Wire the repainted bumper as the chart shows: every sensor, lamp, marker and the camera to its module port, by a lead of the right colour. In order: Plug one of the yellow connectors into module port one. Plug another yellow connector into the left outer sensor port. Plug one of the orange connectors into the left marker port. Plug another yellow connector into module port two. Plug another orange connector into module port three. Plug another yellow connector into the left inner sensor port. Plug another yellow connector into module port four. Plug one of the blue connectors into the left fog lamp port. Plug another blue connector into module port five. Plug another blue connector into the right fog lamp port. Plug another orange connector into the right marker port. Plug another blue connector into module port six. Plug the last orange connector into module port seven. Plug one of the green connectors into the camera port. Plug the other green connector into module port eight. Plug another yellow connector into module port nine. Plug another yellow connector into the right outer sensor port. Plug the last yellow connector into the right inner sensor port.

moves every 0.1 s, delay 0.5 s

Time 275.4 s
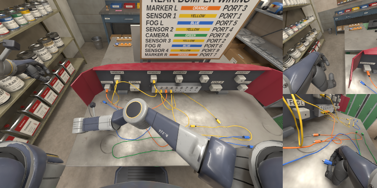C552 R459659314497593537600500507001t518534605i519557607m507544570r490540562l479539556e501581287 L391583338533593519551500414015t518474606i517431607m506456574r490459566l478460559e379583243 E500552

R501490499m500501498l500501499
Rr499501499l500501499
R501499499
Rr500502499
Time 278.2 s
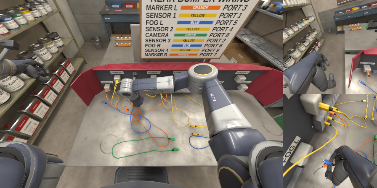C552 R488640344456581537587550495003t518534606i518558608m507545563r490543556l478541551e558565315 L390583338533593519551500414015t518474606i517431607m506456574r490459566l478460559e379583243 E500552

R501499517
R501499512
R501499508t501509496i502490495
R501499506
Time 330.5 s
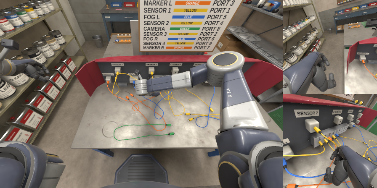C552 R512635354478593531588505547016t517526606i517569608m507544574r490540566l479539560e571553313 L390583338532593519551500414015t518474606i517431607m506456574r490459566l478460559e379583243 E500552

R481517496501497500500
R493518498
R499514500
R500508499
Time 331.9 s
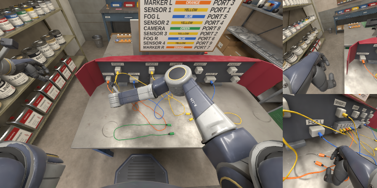C552 R481647351479593531582500558016t517526606i517569608m507544574r490540566l479539560e538566313 L390582338533593519551500414015t518474606i517431607m506456574r490459566l478460559e379582243 E500552

R499504504
R496509509
R493515513
R491519514
R493520511
R497517506
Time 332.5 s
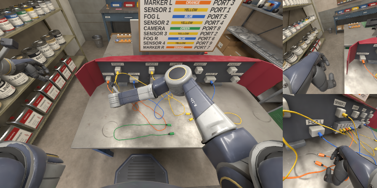C552 R481647351479593531582500558016t517526606i517569608m507544574r490540566l479539560e538566313 L390582338533593519551500414015t518474606i517431607m506456574r490459566l478460559e379582243 E500552

R499513502
R500509500
Rt501500500
R501503499
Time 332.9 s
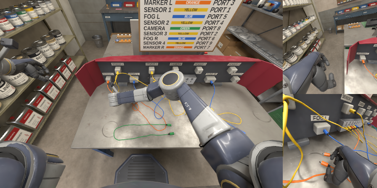C552 R477655356479593530582500558016t517526606i517569608m507544574r490540566l479539560e533570311 L390582338533593519551500414015t518474606i517431607m506456574r490459566l478460559e379582243 E500552

hold
Rt500500501
Rt500503501i500496500
Rt500504501
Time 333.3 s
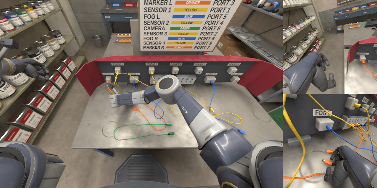C552 R476659358479593531582500558015t517526606i517568608m507544574r490540566l479539560e530575310 L390582338532593519551500414015t518474606i517431607m506456574r490459566l478460559e379582243 E500552

Rt500504501i500495501
Ri501495501
Ri501495500
Rt500503500i501495500
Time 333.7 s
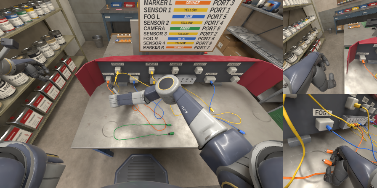C552 R476659358478593531582500558015t517526606i517568607m507544574r490540566l479539560e530575310 L390582338533593519551500414015t518474606i517431607m506456574r490459566l478460559e379583243 E500552

Rt499503500i500495500
Rt499504500i500495500
Rt499503499i500497498
R502503499499500500500t501512495i502489494m500500498r500500498l500500498
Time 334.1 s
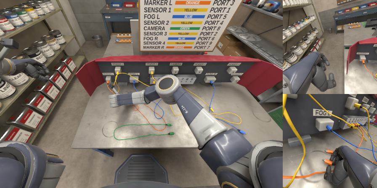C552 R476659358478593531582500558009t518529606i518562608m507544574r490540566l479539560e530575310 L390582338533593519551500414015t518474606i517431607m506456574r490459566l478460559e379583243 E500552

Rt502519490i504483489m500500497r500500497l501500497
Rt502520489i504481488m500500497r500500497
R501502498m500500497r500500497l501501497
R501499498m500500497r500500497
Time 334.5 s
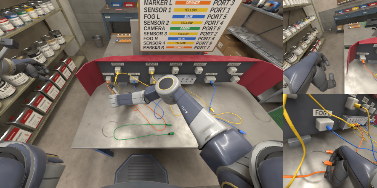C552 R476659358478593531582500558005t518531606i518557608m507544574r490540566l479539560e530575310 L390582338533593519551500414015t518474606i517431607m506456574r490459566l478460559e379582243 E500552

R501495498t501520489m500500497r500500497l500500498
R501484499i504481488m500500497r500500497l500500498
R501473499t501516491i503484490m500500497l500500498
R501464499t501512494i502487493m500500497r500501497l500501498
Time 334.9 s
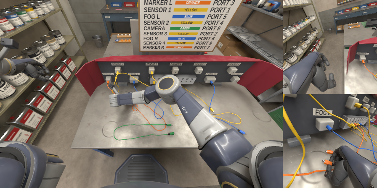C552 R477659358478593530582500558002t519534606i519557607m507544571r490540563l479539557e530575310 L390582338533593519551500414015t518474606i517431607m506456574r490459566l478460559e379582243 E500552

R501461499t501509496i502489495m500500497l500501498
R501468499m500500497l500501498
R501479499m500501498r499501499
R501490499l500501499
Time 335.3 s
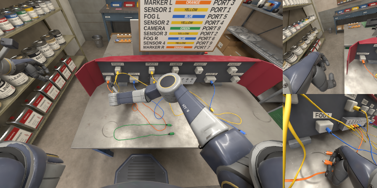C552 R477655358478593530582500558002t518534606i519557608m507544567r490540559l479540554e531573310 L390582338533593519551500414015t518474606i517431607m506456574r490459566l478460559e379582243 E500552

R501496500r500501499
Rr500502499
hold
hold
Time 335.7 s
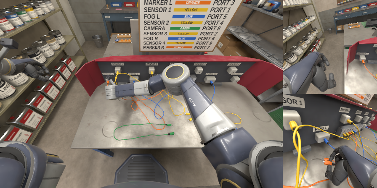C552 R477642358478593530582500558002t518534606i520557609m507544563r490541557l478541552e535564312 L390582338533593519551500414015t518474606i517431607m506456574r490459566l478460559e379582243 E500552

R503493497
R505484494
R509471491501500501500
R513459488
R516451485501500501500t501511494i502488493
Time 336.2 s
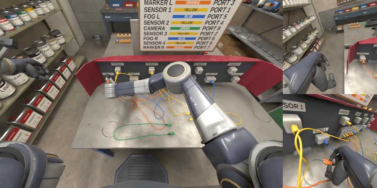C552 R477639358479593530582500558003t518534606i519557609m507545562r490543556l478542551e535562312 L390582338533593519551500414015t518474606i517431607m506456574r490459566l478460559e379582243 E500552

R516447484501500501500t501513493i502486491e524472501
R516446484501500501500t502515492i500485490
R516445485502498501500t503517490i498484489
R516443485504494504500t504519489i503481488
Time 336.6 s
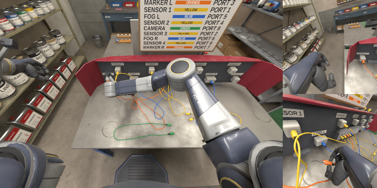C552 R478632356478593531582500558003t518534606i519557609m507545562r490544556l478542551e539557313 L390582338533593519551500414015t518474606i517431607m506456574r490459566l478460559e379582243 E500552

R516441485505491506500t503520488i504480487
R516440485507486509500e547475487
R515439486508482511500e555492487
R515438487509481512500i504480486e556509488
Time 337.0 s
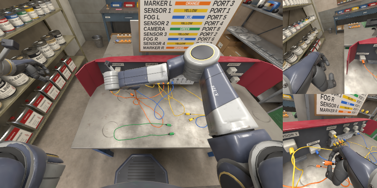C552 R485611350476592533581501558002t516534606i520557608m507545562r490544556l478542551e549545314 L390583338533593519551500414015t518474606i517431607m506456574r490459566l478460559e379583243 E500552

R514437488510481512500e553516487
R513437489510481513500e547523487
R513438489510480513500e542526486
R512439490510481514500e536523485
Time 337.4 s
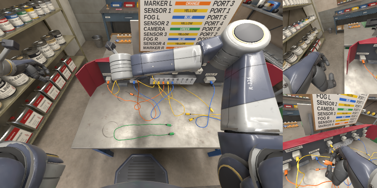C552 R491585344464586535573502569002t517534606i519557608m507545562r490544556l478542551e566531309 L390583338533593519551500414015t518474606i517431607m506456574r490459566l478460559e379583243 E500552

R509440493511481515500e526524488
R502444499511482518500
R496447505511483521500
R491449509511484524500
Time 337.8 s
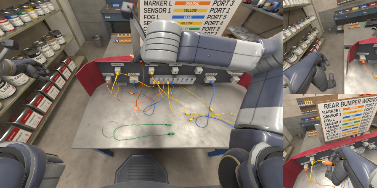C552 R495557339439572533550502587002t517534606i519557608m507545562r490544556l478542551e589536303 L390583338533593519550500414015t518474606i517431607m506456574r490459566l478460559e379583243 E500552

R487451512511485525500
R485452513511485526500
R485452513511485526500
R486453512510486525500e465525518
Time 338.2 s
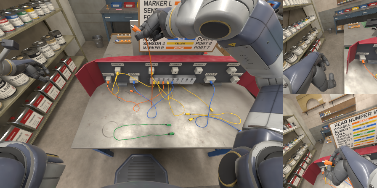C552 R497531336417552522523495597002t517534606i519557608m507545562r490544556l478542551e600547299 L390583338533593519551500414015t518474606i517431607m506456574r490459566l478460559e379583243 E500552

R486455511509487523500e463517517
R489460509507490518500
R493464506504493514500
R496468502501496509500
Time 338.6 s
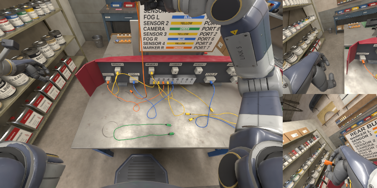C552 R492508340402517507504483599002t517534606i519557608m507545562r490544556l478542551e596560303 L390583338533593519551500414015t518474606i517431607m506456574r490459566l478460559e379583243 E500552

R499470500500498506500
R501471498500499504500t503519489i504482488
R501470498t502514492i503485491r500500499
R501468499t501510495i502489494m500500499
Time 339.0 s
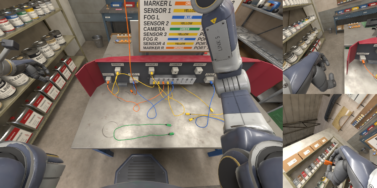C552 R486487344402485488493469595002t517534606i519557608m507545562r490544556l478542551e583566309 L390583338533593519551500414015t518474606i517431607m506456574r490459566l478460559e379583242 E500552

R501467499500500501500t501509495i502490494
R501468498
R501471498i502489494m500500501
R502479498
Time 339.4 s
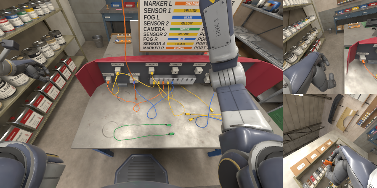C552 R485473345404476483492467594002t517534606i519557608m507545562r490544556l478542551e577560312 L390583338533593519551500414015t518474606i517431607m506456574r490459566l478460559e379583242 E500552

R502487498
R502494498
R502498499
hold
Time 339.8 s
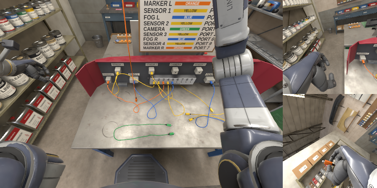C552 R485459345405475483492467594003t517534606i518557609m507545561r490543555l478542550e573548312 L390583338533593519551500414015t518474606i517431607m506456574r490459566l478460559e379583242 E500552

hold
hold
hold
hold
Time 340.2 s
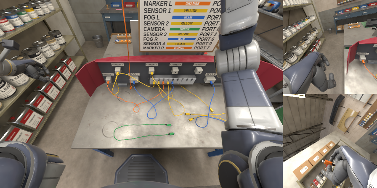C552 R485453345405475483492467594003t517534606i518557609m507545562r490543555l478542550e572543312 L390583338533593519551500414015t518474606i517431607m506456574r490459566l478460559e379583243 E500552

R502500497
hold
hold
hold
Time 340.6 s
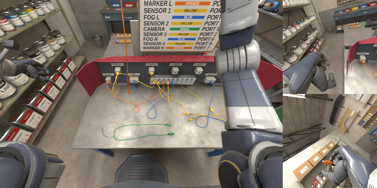C552 R485453345405475483492467594003t517534606i518557609m507545562r490543555l478542550e572543312 L390583338533593519551500414015t518474606i517431607m506456574r490459566l478460559e379583243 E500552

hold
hold
hold
hold
